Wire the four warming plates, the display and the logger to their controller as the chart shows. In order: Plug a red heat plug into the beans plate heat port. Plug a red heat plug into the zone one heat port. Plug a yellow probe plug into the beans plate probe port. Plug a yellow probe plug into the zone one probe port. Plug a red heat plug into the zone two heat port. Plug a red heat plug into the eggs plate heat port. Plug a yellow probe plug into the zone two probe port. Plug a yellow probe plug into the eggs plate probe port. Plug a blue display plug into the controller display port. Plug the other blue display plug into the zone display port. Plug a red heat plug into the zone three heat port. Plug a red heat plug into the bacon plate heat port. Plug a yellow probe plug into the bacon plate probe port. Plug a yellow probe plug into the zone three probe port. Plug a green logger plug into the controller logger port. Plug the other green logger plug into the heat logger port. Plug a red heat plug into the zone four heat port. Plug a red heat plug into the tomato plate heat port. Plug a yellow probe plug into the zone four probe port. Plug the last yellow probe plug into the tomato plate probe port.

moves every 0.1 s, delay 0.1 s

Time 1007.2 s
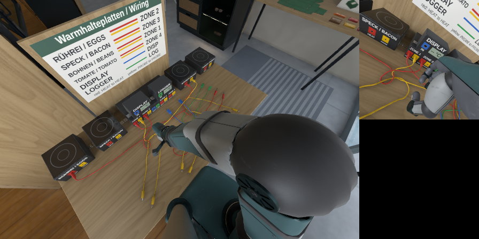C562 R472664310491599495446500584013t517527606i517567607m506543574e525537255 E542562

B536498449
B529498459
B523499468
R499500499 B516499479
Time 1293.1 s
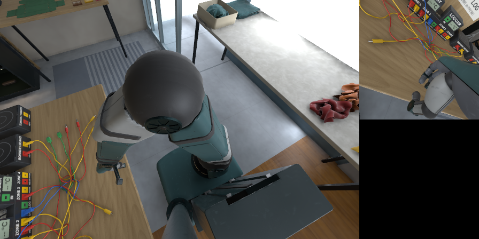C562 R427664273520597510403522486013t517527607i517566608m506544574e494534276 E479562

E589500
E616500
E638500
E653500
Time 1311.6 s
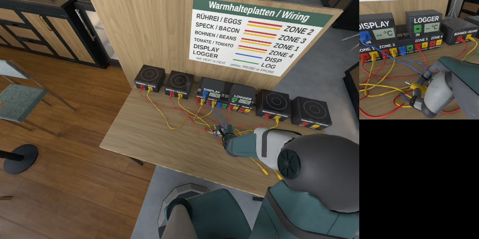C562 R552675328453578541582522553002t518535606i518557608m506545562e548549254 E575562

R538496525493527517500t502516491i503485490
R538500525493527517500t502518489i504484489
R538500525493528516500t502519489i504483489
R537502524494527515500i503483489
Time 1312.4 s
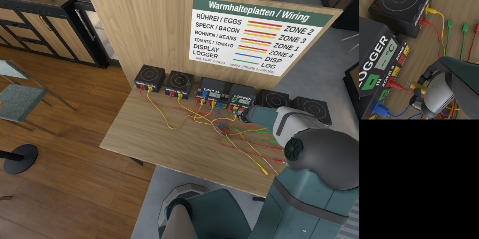C562 R581676351460567563573564478001t518535606i519557608m506545563e560562264 E575562

R507525511500502501500
R504522508
R503516505t502517490i503484490
R502508502t502515492i503486492
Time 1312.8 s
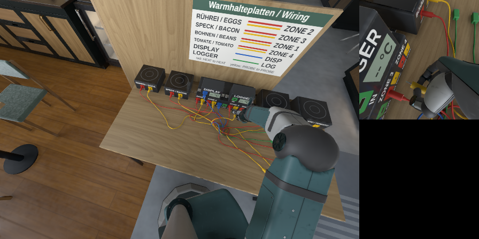C562 R584685356461567564571565475001t518535606i519557608m506545563e561570268 E575562

Rt501513493i502488493m500500499
Rt501509496i502492496
hold
hold
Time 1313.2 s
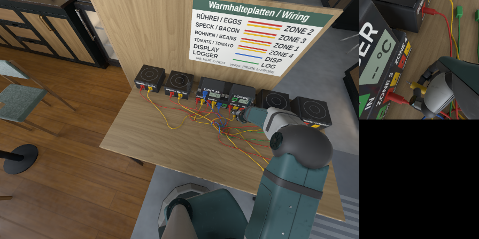C562 R584687356461567564572565475001t518535606i519557608m506545562e562572269 E575562

Rt500509495i501491495
hold
hold
R501499500498498500500
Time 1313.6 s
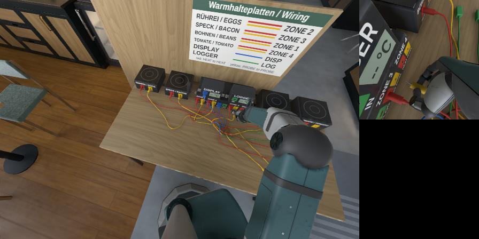C562 R584687356461566564572565475002t518535606i519557608m506545562e562572269 E575562

R501500501496496500500
R501501502493495500500
R502501503492494500500
R502500503494494500500t501510495i502490495m500500501
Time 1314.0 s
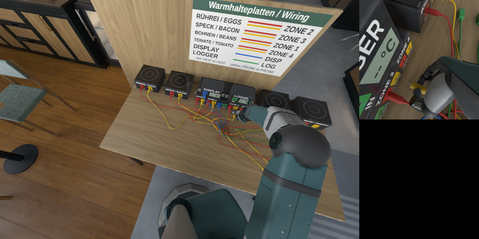C562 R584688357458571556573563475002t518535606i519557608m506545562e563574270 E575562

R501500502496496500500t501512494i502489494
R500500501498498500500t501511494
Rt501509496i500491495
hold
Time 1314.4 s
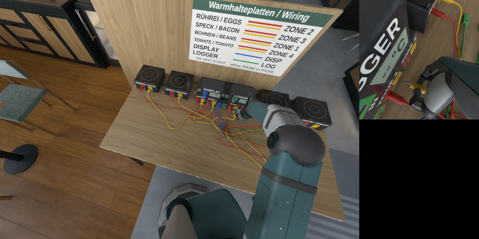C562 R585688357455574550574562475001t518535606i520557608m506545563e563576271 E575562

hold
hold
R502499505501499499500
R503499509502498499500
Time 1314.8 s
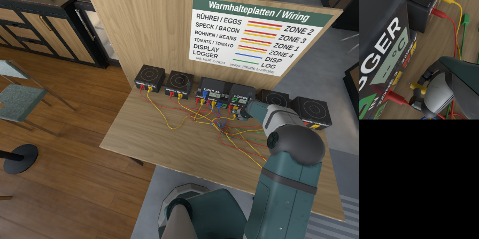C562 R585688357455574550574562476002t518535607i518557608m506545563e563576271 E575562

R503500508501498499500
R502500506
R502500505
R501500506
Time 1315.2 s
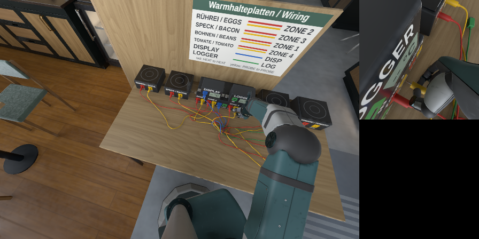C562 R586688361454574550576562478002t518535607i518557608m506545563e563578272 E575562

hold
hold
hold
R501500500
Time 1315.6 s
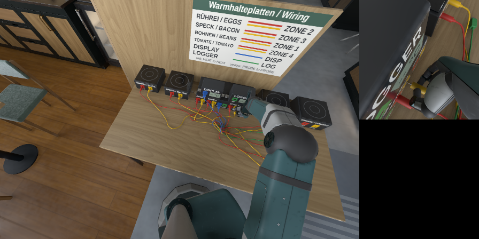C562 R586688362455574550576562478002t518535607i518557608m506545563e563579272 E575562

hold
Rt501511495
R500500501t501513493i502488493
R500499502499500501500t502515492i503487492
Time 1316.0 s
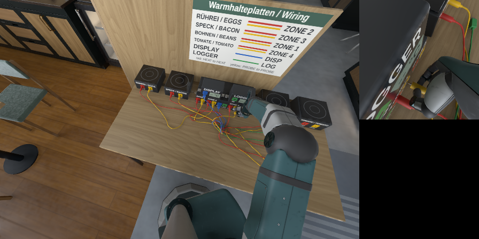C562 R586688362455574550576562478002t518535607i518557608m506545563e563579272 E575562

R501499504498501501500t502517490i503485490
R501499505t503518489i504484489
R501499505499501501500t503519489i504483489
R501499506
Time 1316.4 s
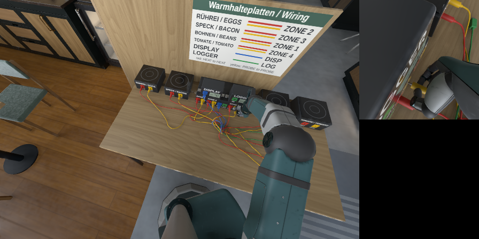C562 R586688364454574549575562476001t517535606i518557608m506545563e564581273 E575562

R501500506
R501499506
R502499507
R502499508
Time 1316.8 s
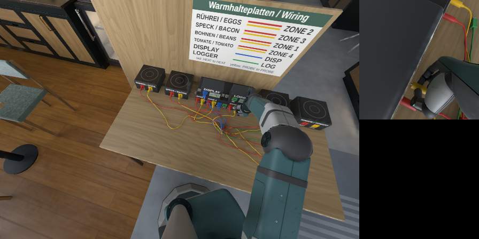C562 R586688365454574549574562475001t516535606i518557608m506545563e564583274 E575562

R502499509
hold
hold
hold
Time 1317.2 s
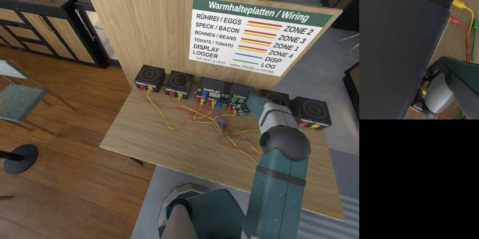C562 R587688366454574549574562475001t516535606i518557608m506545563e564584274 E575562

R501499503
R501500501500500500500t504514492i503487492
Rt501505498i501495498
Rt500499500i500501500
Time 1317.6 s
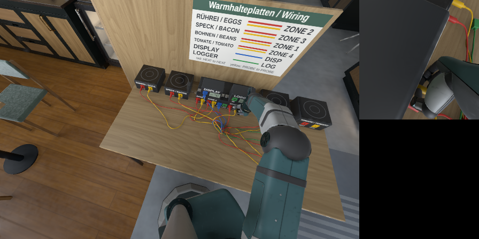C562 R587688366454574549574562475001t516535606i518557608m506545563e564583274 E575562

Rt499497501i499503500
Rt500495501i500505500
Rt501493500i499509499m500499505
Rt501492501i499507500m500499506
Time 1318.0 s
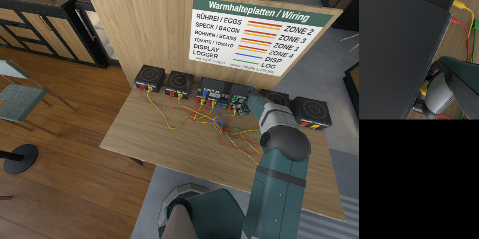C562 R587688366454574549574562475007t515531607i518561608m506545563e564583274 E575562

Rt501498500i499503500m500500506
Rm500500506
Rt501502499i500499500m500500505
Rm500499504
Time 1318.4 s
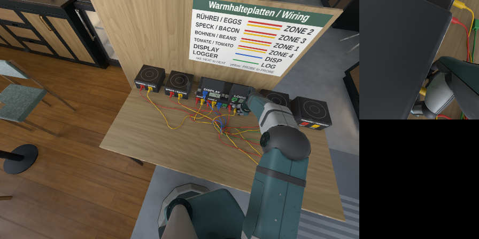C562 R587688366454574549574562475013t517527607i517566608m506544572e564584274 E575562

hold
Rm500500501
R501498499
R504493495500501500500
R507487491
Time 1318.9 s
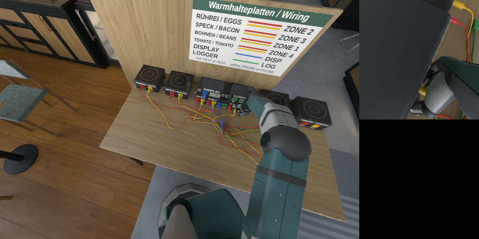C562 R588687365455574549574562474012t517528606i517566608m506543574e564582273 E575562

R507481488500502500500
R506477485
R503471479500501500500
R501467471500501500500
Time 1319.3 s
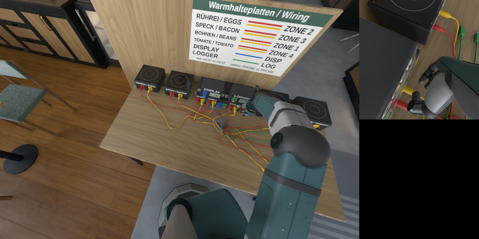C562 R590678360456574550574562473012t517528606i517566608m506543574e564575270 E575562

R504469462500501499500
R508476455500501499500
R511484451501502499500
R512490449501502498500
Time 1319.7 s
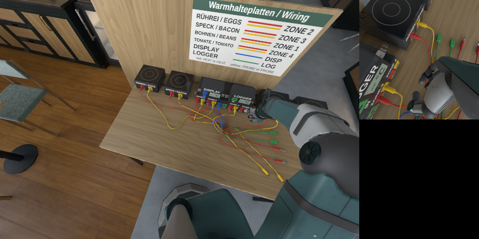C562 R593666342458574553574561472012t517528606i517566608m506543574e563558258 E575562

R513494447500503498500
R514497447500504499500
R514499447500504498500
R514500447500504498500
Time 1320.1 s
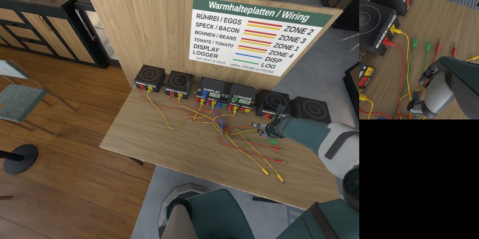C562 R599664316464574556574560469012t517528606i517566608m506543574e564544242 E575562

R516500448500505498500
R517500448501506498500
R519500448501507498500
R520500449500507498500
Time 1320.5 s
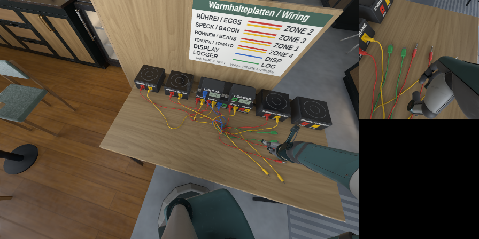C562 R606664294472575560573558463012t517528606i517566608m506543574e564538230 E575562

R522501449500508498500
R525501450500509498500
R527500451500510498500
R530500452500511497500
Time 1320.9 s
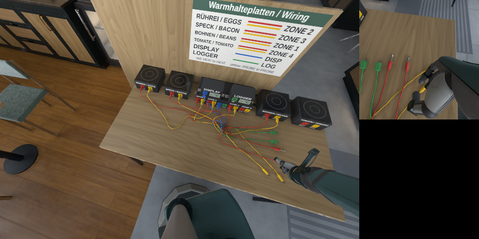C562 R616664273483575564569555453012t517528606i517566608m506543574e566535221 E575562

R532500453500511497500
R533500454499511498500
R532500453499511498500
R531500452499511497500
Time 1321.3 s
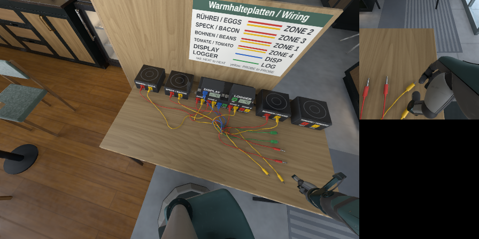C562 R628664256494576565563553444012t517528606i517566608m506543574e568535216 E575562

R529500450499511497500
R526500449499511498500
R522500447499511498500
R520500446499512498500
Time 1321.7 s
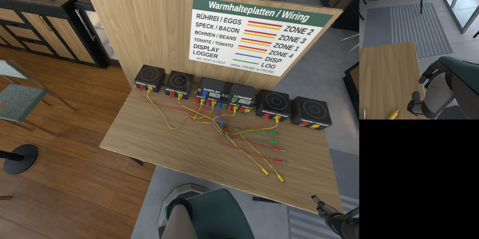C562 R640664233509577564554550432012t517528606i517566608m506543574e573535207 E575562

R518500444499512498500
R515500444498511498500
R511500444498511498500
R508499443498511498500
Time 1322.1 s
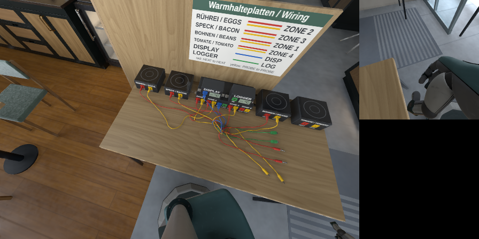C562 R647664210522577559543547423012t517528606i517566608m506543574e574535199 E575562

R503499443498511498500
R498498442498511498500
R494498442497511498500
R491498443497511499500
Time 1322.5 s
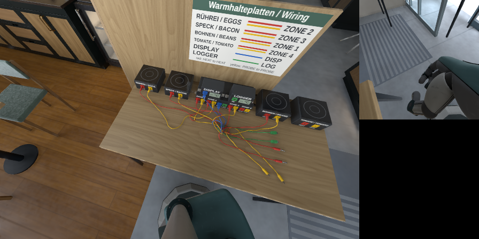C562 R647663189532578554532544416012t517528606i517566608m506543574e573535193 E575562

R490498444497511499500
R490497444497510499500
R490497446497510499500
R490498450497509499500
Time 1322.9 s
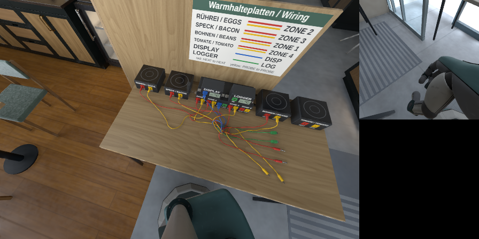C562 R643662163542579544518540410012t517528606i517566608m506543574e570535184 E575562

R492499460498507499500
R495499473498505500500
R497499485
hold
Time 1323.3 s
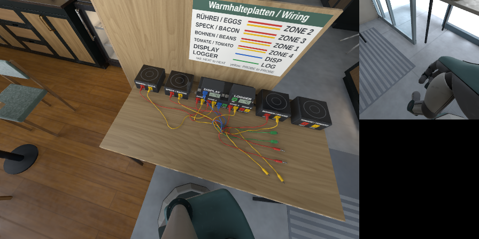C562 R640661152546580539511538408012t517528606i517566608m506543574e569535181 E575562

R499500497
hold
hold
hold
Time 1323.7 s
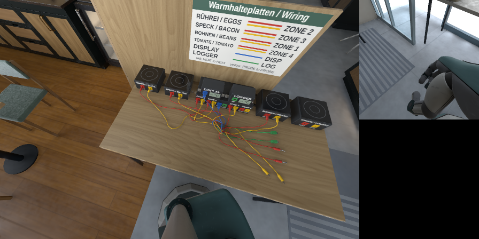C562 R640661151546580539511538408012t517528606i517566608m506543574e569535181 E575562

Rt501500501i500501502
Rt501494508i498509510
Rt500482517i497524517
Rt499469516i498532513
Rt498469508i500525505
Rt499478501
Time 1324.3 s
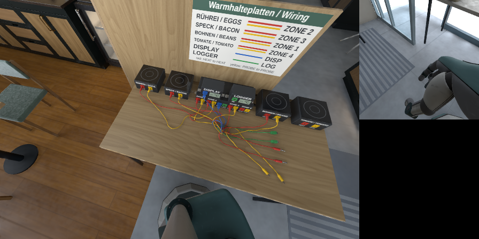C562 R640661151546580539511538408041t518510623i514590625m506544574e569535180 E575562

Rt498489499i501507499
Rt499495499
hold
hold
B496500499
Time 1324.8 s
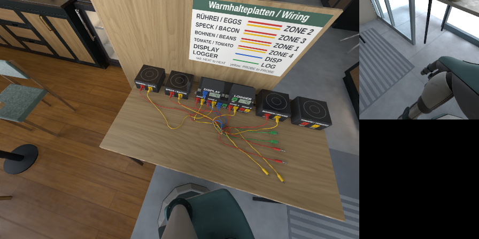C562 R640661151546580539511538408072t515488623i515606624m506544574e569535180 E575562

B487500496
B475500491
B464500487
B454501484
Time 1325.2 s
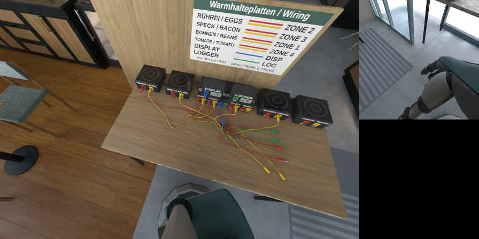C562 R640662151546580538511538408072t515487623i515606624m506544574e569535180 E575562

B447501481
B441501481
B437501480
B435501478
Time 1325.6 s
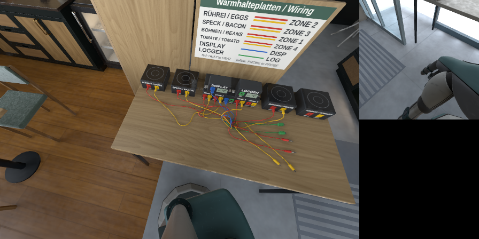C562 R640662151546580539511538408072t515487623i515606624m506544574e569535181 E575562

B436501478
B441501479
B446501481
B453501484
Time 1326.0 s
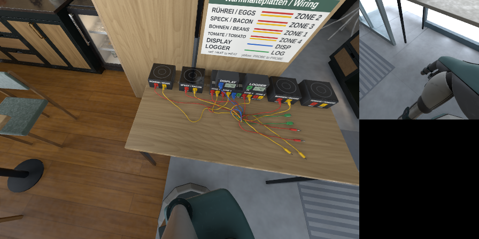C562 R640661151546580539511538408072t515487623i515606624m506544574e570535181 E575562

B462501487
B473501492
B484500496
R502501500500500500500 B495500501
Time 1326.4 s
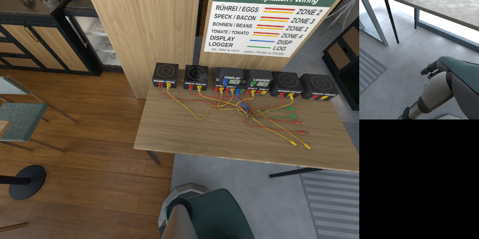C562 R640661151546580539511538408072t515487623i515606624m506544574e569535181 E575562

R501500500 B500500506
B501500513
R499500500 B500500520
R499500500 B500500529
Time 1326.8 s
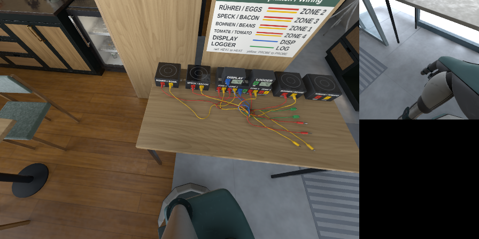C562 R640661151546580539511538408072t515487623i515606624m506544574e569535181 E575562

B500500536
B500500543
B500500549
R500500501 B500500555
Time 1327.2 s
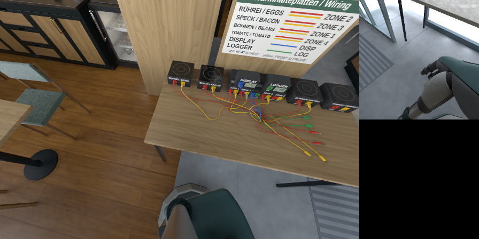C562 R640662151546580539511538408072t515487623i515606624m506544574e569535181 E575562

B500500560
B500500566
B500500571
B500500574
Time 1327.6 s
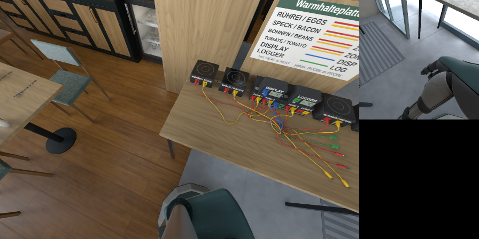C562 R640662151546580539511538408072t515487623i515606624m506544574e569535181 E575562

B500500577
B500500579
B500500581
B500500582
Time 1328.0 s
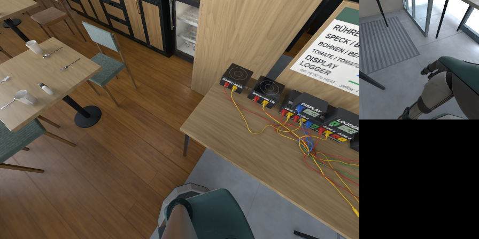C562 R640662151546580539511538408072t515487623i515606624m506544574e570535182 E575562

B500500582
B500500581
B500500580
B500500579
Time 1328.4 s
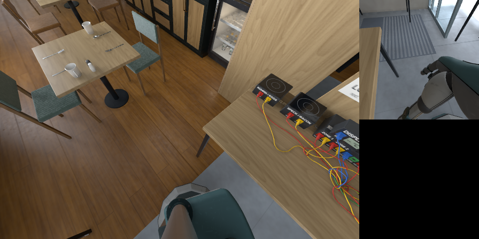C562 R640662151546580539511538408072t515487623i515606624m506544574e569535181 E575562

B500500576
B500500571
B500500567
B500500563
